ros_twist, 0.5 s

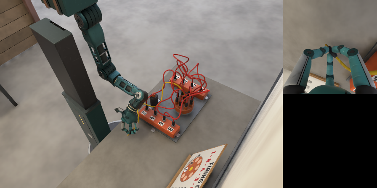R -36 -295 61, -26 -13 -96, 92 -34 -20, 11, tips 0 -12 152, 13 8 150, -13 7 150. Base. Camera -409 -846 1180, 43 48 -77, 67 -73 -8

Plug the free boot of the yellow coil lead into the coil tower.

twist: {linear: {x: 0.038, y: -0.017, z: 0.033}, angular: {x: -0.42, y: -0.62, z: -0.29}}
gripper: {position: 0.000}
thumb: {thumb_x: 0.000, thumb_y: 0.000, thumb_z: 0.000}
index: {index_x: 0.000, index_y: 0.000, index_z: 0.000}
middle: {middle_x: 0.000, middle_y: 0.000, middle_z: 0.000}
cmd_vel: {linear: {x: 0.000, y: 0.000}, angular: {z: 0.000}}
